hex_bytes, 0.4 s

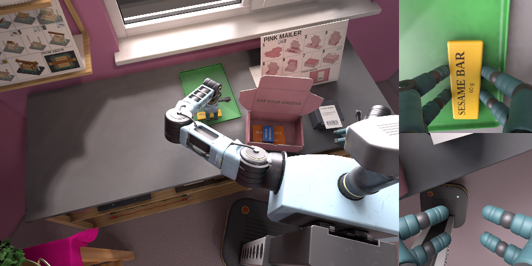R 595 1039 430, 0 100 0, 99 0 -10, 34, tips 19 -25 109, 19 25 110, -19 25 110, -19 -25 110. L 41 1157 635, 0 100 0, 15 0 -99, 36, tips 19 26 131, 19 -26 131, -19 -26 131, -19 26 131. Base. Camera 1956, -1 91 42, 100 1 0

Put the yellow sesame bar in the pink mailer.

800800800800800800B1D8008008008008008008008008008008008008077FE6F1800800800D5580077D7CB8008BF7958008B6795800742796800800800
